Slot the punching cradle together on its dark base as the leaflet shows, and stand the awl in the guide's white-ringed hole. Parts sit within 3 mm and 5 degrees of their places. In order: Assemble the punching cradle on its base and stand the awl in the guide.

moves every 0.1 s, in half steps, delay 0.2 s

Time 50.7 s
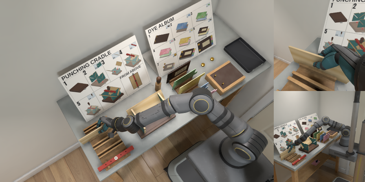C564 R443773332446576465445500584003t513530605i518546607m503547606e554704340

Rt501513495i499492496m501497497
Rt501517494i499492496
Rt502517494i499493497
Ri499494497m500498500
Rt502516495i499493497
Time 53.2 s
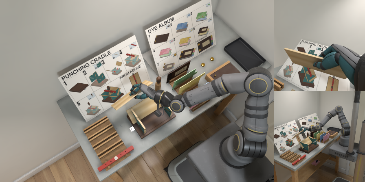C564 R491737366420559506458436565002t512530605i518542606m503546605e604682349

hold
hold
hold
hold
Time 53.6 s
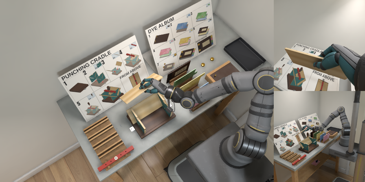C564 R498736371416554510462429559002t512530605i518543606m503545605e611684350

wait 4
R498500500
hold
hold
Rt505517494i499494497m500498500
hold
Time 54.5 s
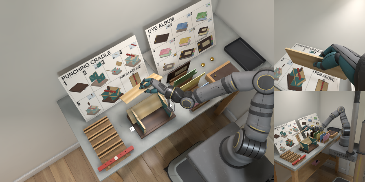C564 R497736371416554510462429559002t512530605i518543606m503545605e610684350

B499500500
B492500500
R502498502 B480500500
B465500500
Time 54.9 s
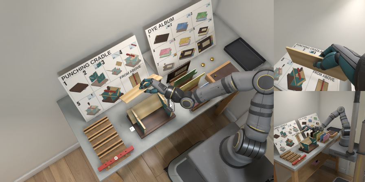C564 R497737370416554510462429560002t513530605i517543606m503545605e611684350

B452500499
B442499499
B436499499
B435499500
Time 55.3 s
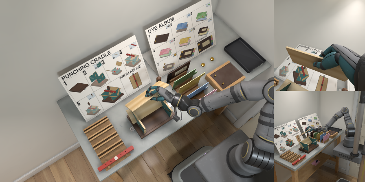C564 R508736356416554510462429560002t513530605i517543606m503545605e621684335

B438500500
B445500500
B456500500
B469499500
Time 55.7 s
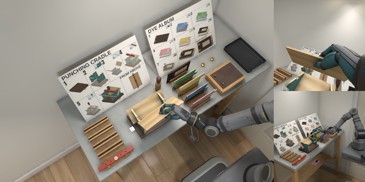C564 R522736335416553511462429559002t513530605i517543606m503545605e635684314

R497502507500500500500 B485500500
hold
R497502505
hold
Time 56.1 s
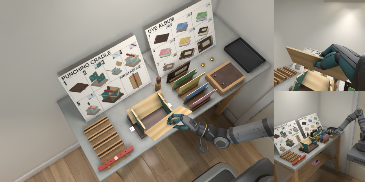C564 R526736328416553511462429559002t513530605i517543606m503545605e639685308

hold
hold
hold
R498526502498504498500i500495497
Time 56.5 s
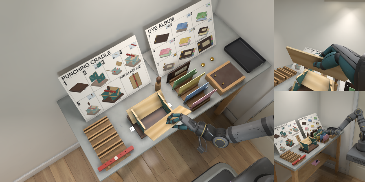C564 R526736328416553511462429559002t513530605i517543606m503545605e639684308

R496552503495506497500
R493578505491508496500
R490586510491508496500
R488576514493508497500
R487558519
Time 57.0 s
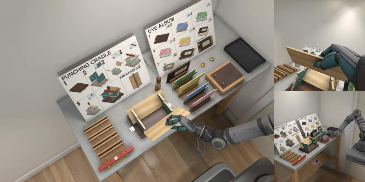C564 R525745329417555512463431563002t513530605i518543606m503545605e634690313

R491534516
hold
hold
hold
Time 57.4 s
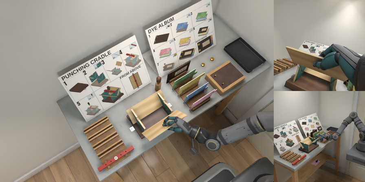C564 R523754332418556513465433565002t513530605i518543606m503545605e631696317

hold
R500500502
R499504504
R497506507
R495508507
R495506507
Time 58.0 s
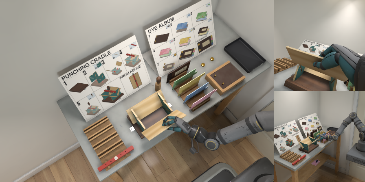C564 R523755332418556513464433565002t513530605i518543606m503545606e630696317

R497502507
R498500509
R496502509
R496506509
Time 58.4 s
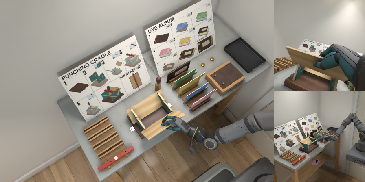C564 R522756333418556513464433565002t513530605i518543606m503545606e630697318

R496510509
R497510507
Rt503517493i500495497
hold
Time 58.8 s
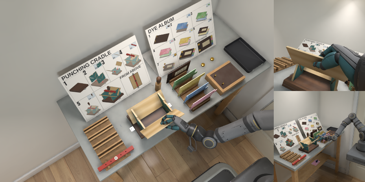C564 R521757334418556513464433565002t513530605i518543606m503545606e629699319

hold
R494510511
R488524523
R480536532
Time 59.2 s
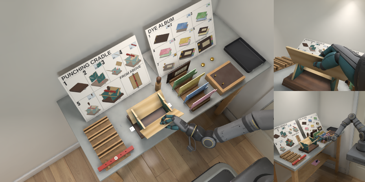C564 R521758335418556513464433565001t513530605i518543606m503545606e629699319

R478542537
R478542535
R482538534502502498500
R485530527
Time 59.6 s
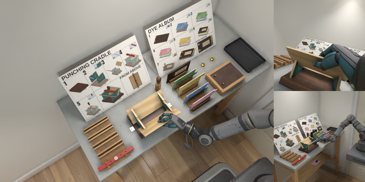C564 R518763340418556513464433565001t513530605i518543606m503545606e626706322

R490522520
R494514511500500500500
hold
hold
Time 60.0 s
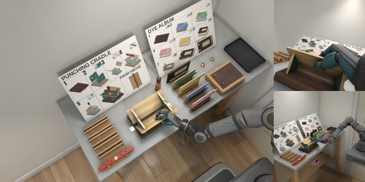C564 R515768344419557514464433565001t513530605i518543606m503546606e623710323

hold
Rt502512496i499498499
Rt501504499i500499500m500499500
Rt500499500i500501500m500501500
Rt500499500
Rt500498500i500502501m500502500
Rt500498500i500503501m500503500
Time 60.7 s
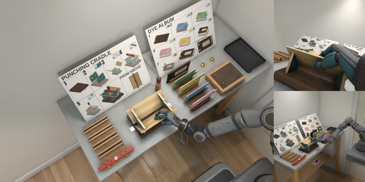C564 R515769344419556514464433565004t513529605i518544606m503547606e623710323

Rt500495500i500508500m500506500
Rt500490500i499515500m500510500
Rt500486500i499517499m500513500
Rt499489500m500512500
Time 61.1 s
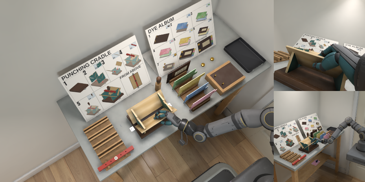C564 R515769344419556514464433565014t513524605i518550607m503552606e623710323

Rt499495500i500507499
Rm500503499
hold
hold
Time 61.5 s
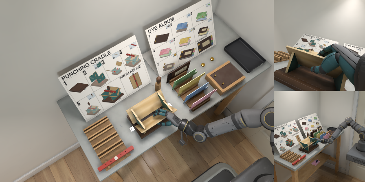C564 R515769344419556514464433565036t513515605i518564606m503563605e623710323

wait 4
R502496498
R510480486e514488497
R521460470
R532438453
R532422443
R508414446493500495500
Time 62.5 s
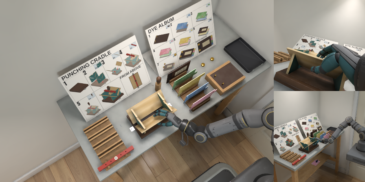C564 R517765341419556514464433565036t512515605i518564606m503563605e626706322

R474418448486498490500
R428456444476498480500
R394500435466498474500
R372534425459498469500
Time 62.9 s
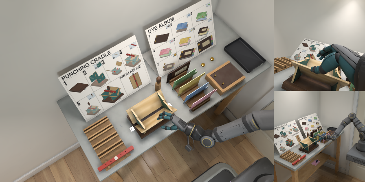C564 R517752333420559511462437568036t512515605i518564606m503563605e626693315

R363550422457498467500e374512467
R361554421457498467500e367522456
R363556420457498465500e365530444
R365554422457498467500e366538430
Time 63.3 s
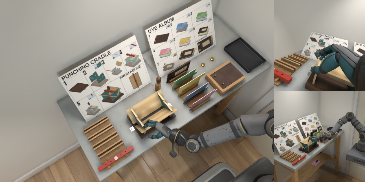C564 R497758321432573496453460578036t512515605i518564606m503563605e606694310

R370550425459496469500e376554428
R390540435467496476500
R415530451474496483500
R452518471486498488500
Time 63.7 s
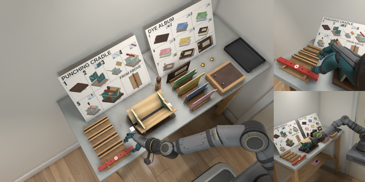C564 R476767307446581477447489584036t512515605i518564606m503563605e586701299

hold
R493504497498500498500
hold
R500500502
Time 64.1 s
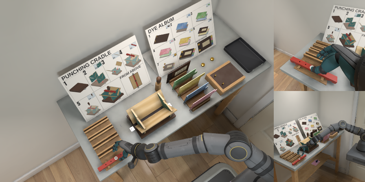C564 R468770302452582469445500584036t512515605i518564606m503563605e581708297

hold
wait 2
R505498503
hold
hold
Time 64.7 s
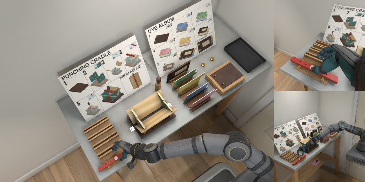C564 R468770302452582469445500584036t512515605i518564606m503563605e581708297

hold
hold
R498514498
R495530495
R490546492
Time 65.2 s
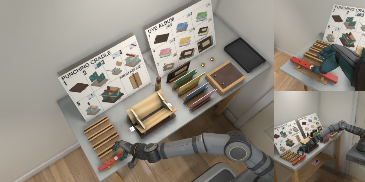C564 R468771302452582469445500584036t512515605i518564606m503563605e581708297

R488552490
R488550492500502500500
R490546492
R493530495
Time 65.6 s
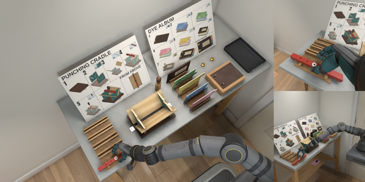C564 R466779300452582469445500584036t512515605i518564606m503563605e578713295

hold
hold
hold
hold
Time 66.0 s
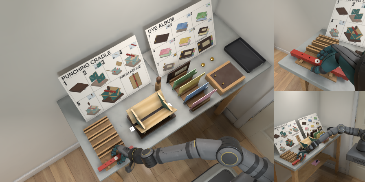C564 R465783300452582469446500584036t512515605i518564606m503563605e576716294

hold
hold
hold
R502498500
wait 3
Rt500507500i500494500m500496501
hold
Rt500507500m500495500
Rt500506500i500494500m500494500
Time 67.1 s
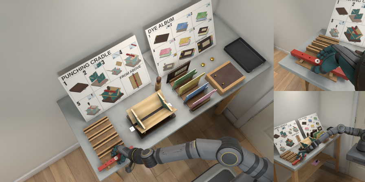C564 R465783300452582469446500584029t513519605i518560606m503561606e576716294

Rt500505500i500494500m500494500
Rt500505500i500494500m500494500
Rt500506500i500494500m500494500
Rt500501500i500497500m500494500
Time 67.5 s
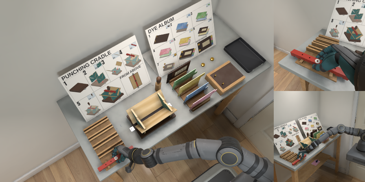C564 R465783300452582469446500584017t513525605i518554606m503554606e576716294

Rt500505498i500497499m500498499
Rt501511497i499494498m500498498
Rt501517495i499492497m500497498
Rt501516495i499491497m500496498
Rt501516495i500490497m501494498
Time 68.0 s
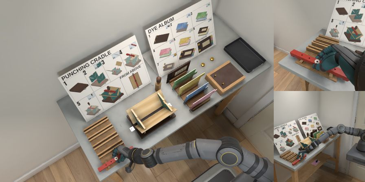C564 R465783299452582469446500584013t513527605i517552606m503553606e576716294

hold
hold
R500468502
R501436508
R503398524
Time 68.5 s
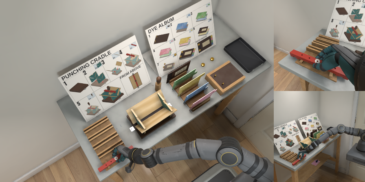C564 R465783300452582469446500584013t512527605i518552606m504553606e576716294

R504380542
R509370559
R518372572
R547400589498500498500
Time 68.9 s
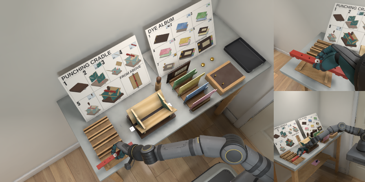C564 R465767304452582469446500584013t512527605i518552606m504553606e580709296

R577432603495500497500
R603466613493500495500
R618486616491500494500
R624498617491500494500
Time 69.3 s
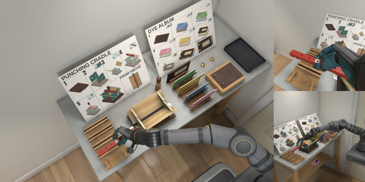C564 R472752318452582468446501584013t512527605i518552606m504553606e590703305

R626502618491500494500
R626502618491500496500t503515495
R621506613491500496500
R602518595493500495500
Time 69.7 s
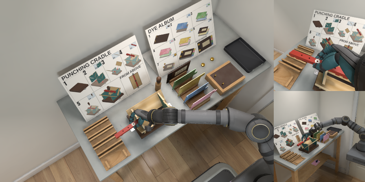C564 R492751337455582465447507584013t512527605i518552606m504553606e607702315

R575528571
R544526540
R522516518498500498500
hold
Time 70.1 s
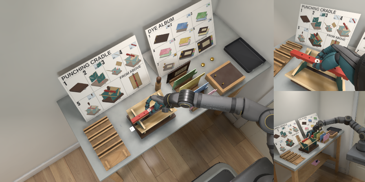C564 R508754352457582462447511584013t514527605i518552606m504553606e617706320

hold
hold
R499512504
R497522505502500502500
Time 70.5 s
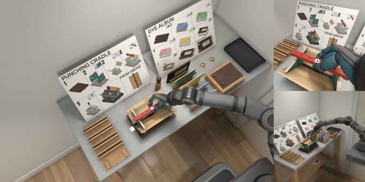C564 R509755353457582461447512584013t514527605i518552606m504553606e618707321

R497522505
hold
hold
hold
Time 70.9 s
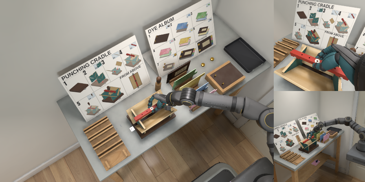C564 R509758354457582462447511584013t514527605i518552606m504553606e617708321

hold
R502500502
R502504502
R502510500498498500500
R502512500
R500510502
R497506507
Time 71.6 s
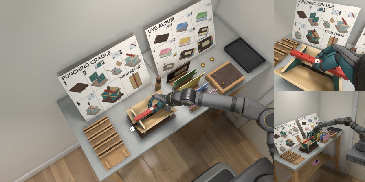C564 R509760354457581461446511584013t514527605i518552606m504553606e617709322

R497504507505500503500
R498506502509500506500
R502508498514500510500
R503510495516500511500
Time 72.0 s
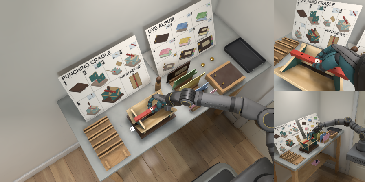C564 R508761354456581462446510583013t514527605i518552606m504552606e617710322

R505510495514500510500t500515495
R506504497509500506500
hold
hold
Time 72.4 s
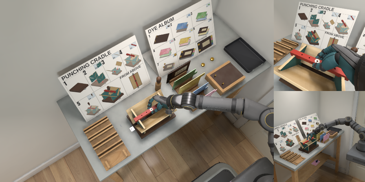C564 R509762354452582469446500584013t513526605i518552606m504552606e619707321

hold
Rt501511496i499492497m500496498
Rt500504499i500497499m500499499
Rt500499500i500501500m500501500
R500500500t500499500i500501500m500501500
Rt500498500i500502500m500502500
R500500500t500498500i500502500m500502500
Rt500494500i500506500m500505500
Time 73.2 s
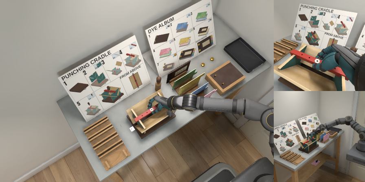C564 R509763354451582469446499584017t513525605i518554606m504554606e619706321

Rt500490500i500510500m500510500
Rt500488500i500512500m500512500
hold
hold
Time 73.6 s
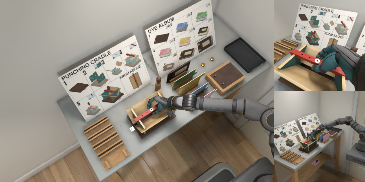C564 R509763354451582469446499584034t513516605i518563606m504563606e619706321

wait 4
Rm499500500
hold
hold
R502496502
R505476503
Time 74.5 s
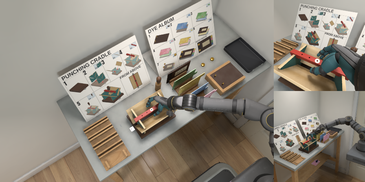C564 R509763354451582469446499584044t513511605i518568606m503568606e619706321

R512452508500502500500
R520432521500512502500
R529426533501526504500e513438473
R534446551499546506500e496420456
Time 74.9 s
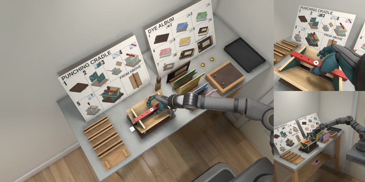C564 R510757355451582470447499585044t513511605i518568606m503568606e621704320

R539472564500562510500
R541490574498572513500
R542496580500576512500
R542494580500578512500
